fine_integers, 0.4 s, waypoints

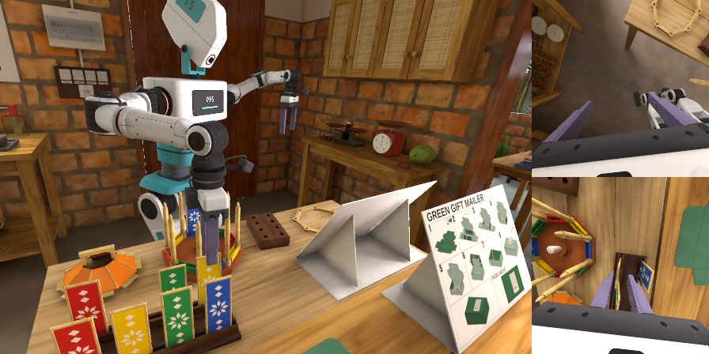R 529 -507 169, 0 0 -100, 77 -64 0, 32. L 350 375 300, 0 0 -100, 0 -100 0, 128. Base. Camera 837 -899 538, -40 85 -35, 90 44 6
52856,-50652,16910,-28419,-13373,41,3242,34972,37483,30023,31413,5,4,12800,0,0,0

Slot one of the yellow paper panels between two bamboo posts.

52773,-50666,8035,-28374,-13472,16,3242,34976,37478,30022,31413,5,3,12800,-8,-3,0
